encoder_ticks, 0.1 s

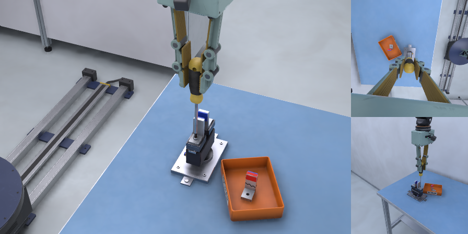R joints 3 44 73 0 62 -88, 954 -48 263, 1 0 -100, -100 8 -1, 31. Torso joints 166. Camera 1257 -832 881, -31 69 -65, 92 40 -1
2082,2552,2880,2050,2756,1044,31,166

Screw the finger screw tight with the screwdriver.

2081,2552,2885,2049,2751,1273,0,166
